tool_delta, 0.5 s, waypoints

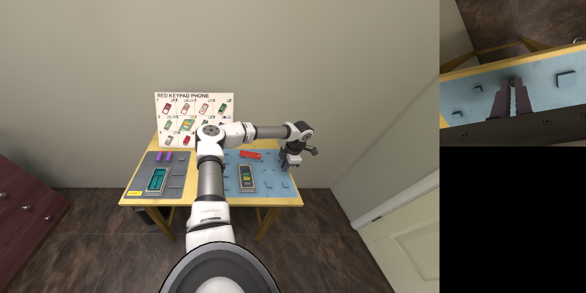R 314 565 452, 0 100 1, -1 1 -100, 9. Base. Head 0 43. Camera 586, 0 68 73, 100 0 0

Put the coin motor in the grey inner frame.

R483500476499500500499 B500500500
